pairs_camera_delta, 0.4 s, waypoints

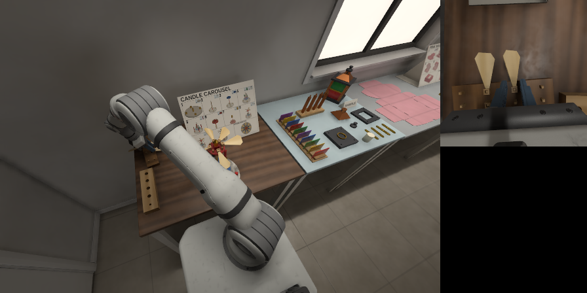R -357 5 866, 30 47 83, 46 69 -56, 24. Base. Camera 728, 0 -63 -78

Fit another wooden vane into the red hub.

position x=+1 y=+6 z=+7 rotation rx=+0.1 ry=-0.1 rz=+0.0 grip=+1 | base forward=+0 left=+0 turn_left=+0.0
